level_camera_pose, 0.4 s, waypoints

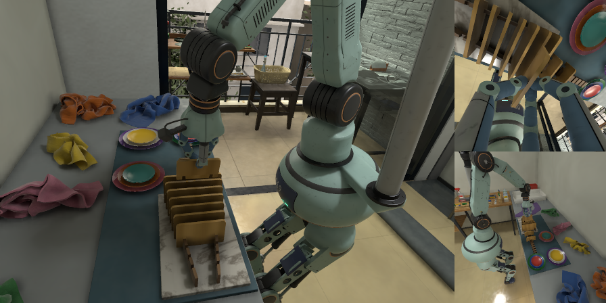R -32 362 536, -5 98 20, -22 -20 95, 1, tips 0 -12 146, 6 4 145, -5 4 146. Base. Camera 548, 5 53 85, 100 -9 0
R492591384495598520478480595001t500500500i500500500m500500500 B500500500

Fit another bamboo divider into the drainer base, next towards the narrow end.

R498594350494596526478473594004t500516492i484489488m517489487
